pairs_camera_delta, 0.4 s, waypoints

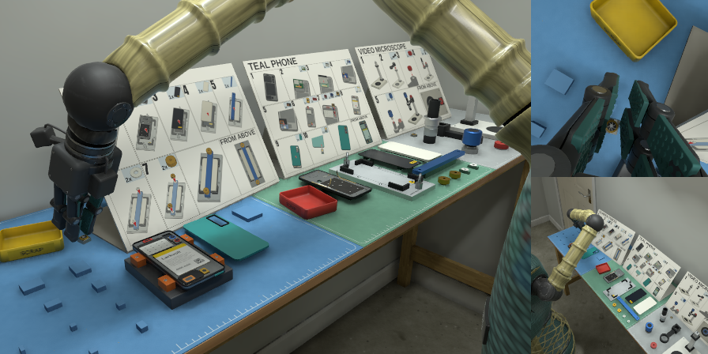R -299 68 706, -38 74 56, 53 -32 78, 14. Base. Camera 1262, 0 -93 -37

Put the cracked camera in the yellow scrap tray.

position x=-99 y=-20 z=+52 rotation rx=-0.2 ry=-0.3 rz=+0.5 grip=-2 | base forward=+0 left=+0 turn_left=+0.0
